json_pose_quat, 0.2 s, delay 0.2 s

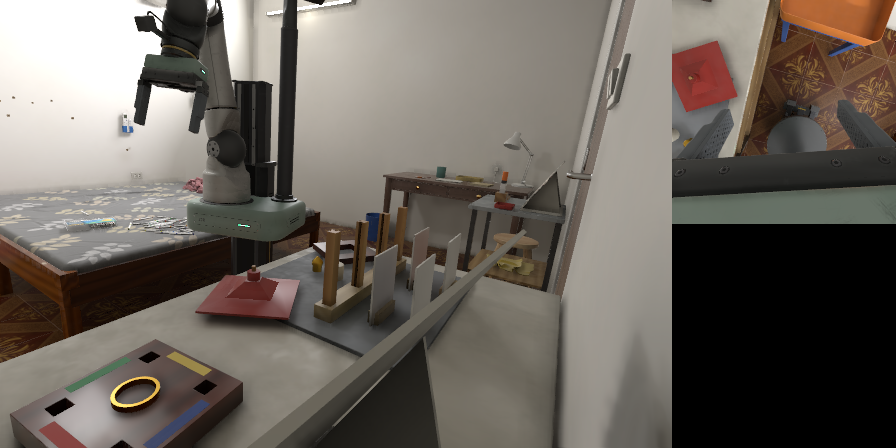R 422 104 320, 26 -5 -96, 3 -100 6, 110. Base. Camera 1025 603 320, -94 -23 -25, -25 97 7
{"arm": {"position": [0.422, 0.104, 0.320], "rotation": [0.030, 0.990, 0.020, 0.133], "gripper": 0.110}, "base": [0.000, 0.000, 0.000]}

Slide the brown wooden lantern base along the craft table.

{"arm": {"position": [0.422, 0.104, 0.321], "rotation": [0.029, 0.990, 0.020, 0.133]}, "base": [0.022, -0.008, 0.243]}
